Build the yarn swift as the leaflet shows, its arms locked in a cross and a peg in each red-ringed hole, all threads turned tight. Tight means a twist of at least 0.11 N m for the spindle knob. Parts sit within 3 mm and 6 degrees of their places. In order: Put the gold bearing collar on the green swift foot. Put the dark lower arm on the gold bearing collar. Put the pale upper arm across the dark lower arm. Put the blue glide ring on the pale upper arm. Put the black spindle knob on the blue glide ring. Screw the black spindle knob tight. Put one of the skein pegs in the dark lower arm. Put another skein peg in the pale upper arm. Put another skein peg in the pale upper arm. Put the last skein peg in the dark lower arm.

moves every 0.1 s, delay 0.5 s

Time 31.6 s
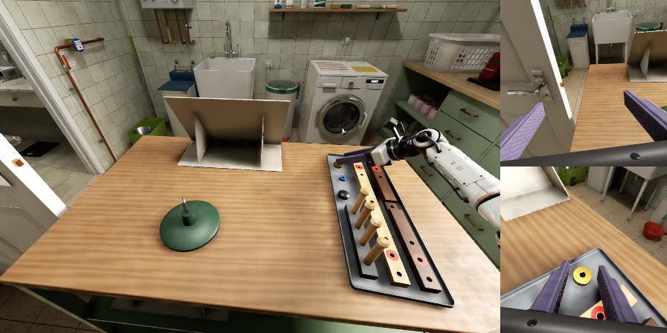C538 R583616400453564560579499562045e607572285 L371544290489542590599500512128e372573182

R500500500500500501460
R500500500500500501460
R500500500500500500460
hold
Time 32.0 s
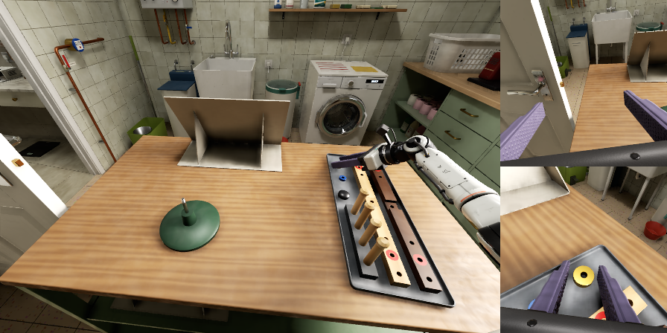C538 R581622402453564560579499562045e603574287 L371544290489542590599500512128e372573182

hold
R500500500500500500467
hold
hold
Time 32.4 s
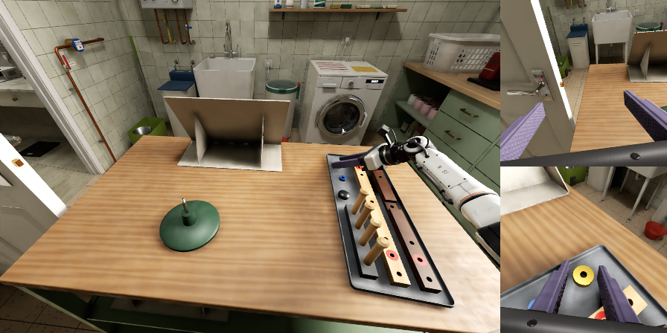C538 R581622402453564560579500562045e603574287 L371544290489542590599500512128e372573182

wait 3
Re503496501
Re506491501
Re507489501
Re506489501
Re505490501
hold
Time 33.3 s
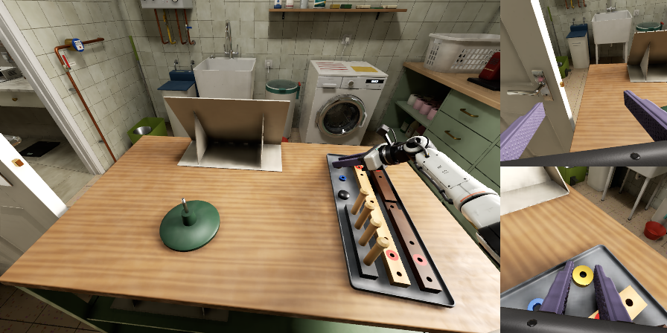C538 R582622402453564560579500562033e603574287 L371544290489542590599500512128e372573182

hold
hold
R500488500
R497475499
